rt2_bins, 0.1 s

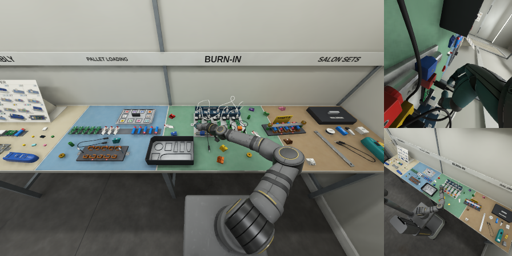R 629 101 61, 89 2 -46, -1 100 3, 10, tips 13 23 91, 14 55 92, 6 37 55. Base. Head 0 48. Camera 19 158 698, 67 0 -74, 0 -100 0

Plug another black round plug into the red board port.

0 128 128 129 128 128 128 224 128 128 128 128 128 128 128 128 131 128 128 128 128 128
